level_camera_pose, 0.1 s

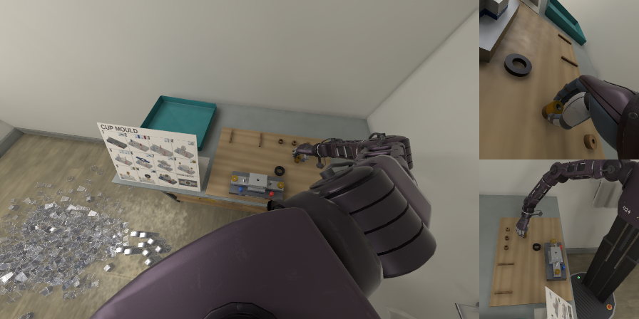R 303 728 393, 0 100 0, -78 0 62, 22, tips 12 21 104, 17 56 106, 3 56 105, -10 50 102, -23 52 92. Base. Head -28 62. Camera 769, 0 88 47, 100 0 0
R576682348500600500422500562022t500500500i500500500m500500500r500500500l500500500 B500500500 E500500

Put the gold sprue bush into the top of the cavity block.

R576678348500600500422500562007t501509498i500494499m500497499l500501500
